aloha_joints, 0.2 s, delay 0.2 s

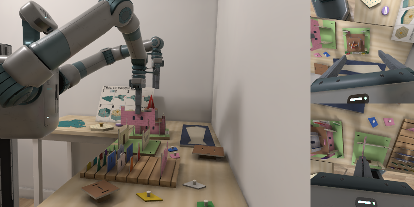R joints 134 -13 -121 90 -38 60 88, 484 171 171, 0 -1 -100, -24 -97 1, 2. L joints 129 54 -113 85 111 -101 28, 599 443 288, 0 0 -100, 0 100 0, 128. Torso joints 590. Base. Camera 429 -990 340, 12 99 -11, 99 -11 3
[2.259, 0.944, -1.974, 1.482, 1.941, -1.770, 0.494, 1.00, 2.338, -0.220, -2.120, 1.565, -0.670, 1.049, 1.541, 0.02, 0.590, 0.000, 0.000, 0.000]

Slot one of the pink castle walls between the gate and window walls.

[2.259, 0.945, -1.974, 1.483, 1.941, -1.769, 0.495, 1.00, 2.313, -0.225, -2.108, 1.567, -0.704, 1.040, 1.593, 0.00, 0.590, 0.000, 0.000, 0.000]
